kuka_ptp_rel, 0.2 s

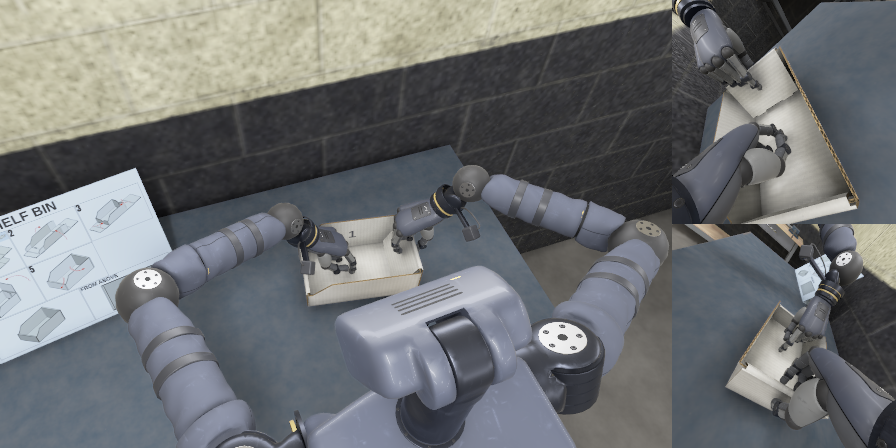R joints 66 64 -74 107 102 -57 -40, 478 -210 72, 1 1 -100, 26 97 1, 11, tips 16 29 123, 15 67 125, 6 43 69, -10 41 62, -22 40 56. L joints 87 18 -107 82 109 -45 -37, 514 -35 21, 0 10 -99, 2 99 10, 0, tips 33 -78 94, 27 -99 125, 5 -40 64, -10 -38 59, -22 -38 54. Torso joints 642. Camera -96 170 1069, 56 -20 -80, -34 -94 0

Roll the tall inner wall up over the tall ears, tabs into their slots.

R: PTP_REL {A1 -0.83, A2 0.64, A3 0.65, A4 -0.43, A5 1.81, A6 0.74, A7 -1.95}
R: GRIP(0.3)
R: SET_thumb({thumb_x 0.9, thumb_y 3.4, thumb_z -1.1})
R: SET_index({index_x -0.1, index_y -1.6, index_z -0.5})
L: PTP_REL {A1 0.04, A2 -1.18, A3 -1.04, A4 -1.42, A5 -0.57, A6 -1.27, A7 0.54}
L: SET_index({index_x 0.3, index_y -3.1, index_z -1.0})
